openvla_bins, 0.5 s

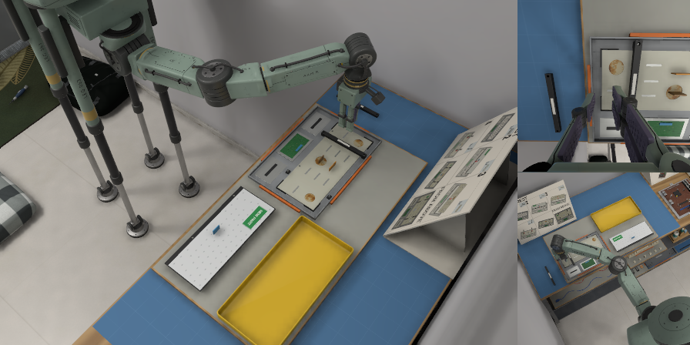R 259 -150 1468, 4 60 80, -62 64 -45, 28. Camera 1165, -3 -59 -80

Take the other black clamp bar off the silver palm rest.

115 170 123 130 126 129 60
